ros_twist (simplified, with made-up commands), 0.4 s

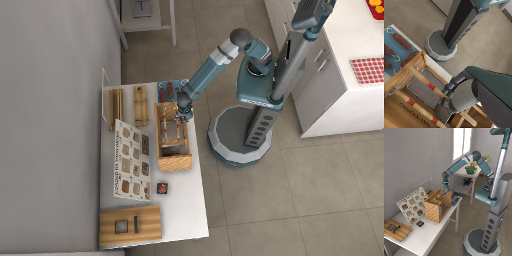R 427 394 1061, 59 20 -78, -75 -23 -62, 7, tips 16 35 124, 22 56 126, 5 57 125. Base. Camera 221 1010 2426, 8 -39 -92, -97 -23 1

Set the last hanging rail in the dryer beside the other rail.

twist: {linear: {x: 0.002, y: -0.007, z: -0.090}, angular: {x: -0.04, y: 0.03, z: 0.00}}
gripper: {position: 0.000}
thumb: {thumb_x: 0.000, thumb_y: 0.000, thumb_z: 0.000}
index: {index_x: 0.000, index_y: 0.000, index_z: 0.000}
middle: {middle_x: 0.000, middle_y: 0.000, middle_z: 0.000}
cmd_vel: {linear: {x: 0.000, y: 0.000}, angular: {z: 0.000}}
